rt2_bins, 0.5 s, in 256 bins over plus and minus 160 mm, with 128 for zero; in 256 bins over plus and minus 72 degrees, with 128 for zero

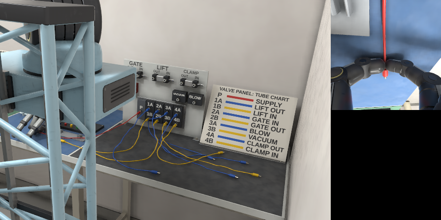R 607 614 856, -10 27 -96, -99 -6 9, 0, tips 0 -13 158, 30 125 157, 0 9 161, -30 124 157. Camera -487 -442 1528, 88 33 -34, 37 -93 6

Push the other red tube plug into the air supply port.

0 128 129 148 128 128 128 255 128 136 122 128 121 134 128 114 118 128 120 134
